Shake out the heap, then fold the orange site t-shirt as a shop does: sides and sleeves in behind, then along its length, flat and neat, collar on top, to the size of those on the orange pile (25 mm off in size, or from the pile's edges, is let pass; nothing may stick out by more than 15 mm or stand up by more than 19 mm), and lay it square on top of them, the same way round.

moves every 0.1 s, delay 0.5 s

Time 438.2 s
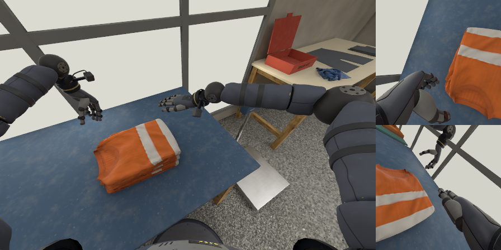C548 R489612358479597511412476542030t555604574i527643597m504654602r483645598l460622585e590555308 L396609349501579439497439421073t515497625i521410626m504409625r488410621l472407608e379566282 E500548

L511516511495486498500t500504500i500501500m499500500
L509518506496485498500m499500500
L508521501498485498500i500499500m500499500
L508522498498487497500i500499500
L507521496498490498500
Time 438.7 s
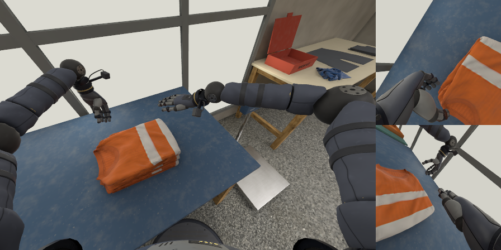C548 R488612358479597511412476542030t555604574i527643597m504654602r483645598l460622585e590555308 L403617356520572433515430430066t515492625i521411626m504412625r488411621l473411609e388567292 E500548

L506517495
L505512494500498500500
L503506496
hold
hold
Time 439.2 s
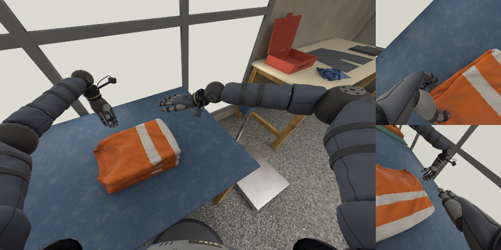C548 R489612358479597511412476542030t555604574i527643597m504654602r483645598l460622585e590555308 L409629357539567437529426440068t515495625i521412626m504412625r488411621l473411609e391573293 E500548

L500500499
L501502498
L502503496
L502504495500501499500
L502504495
L503504496
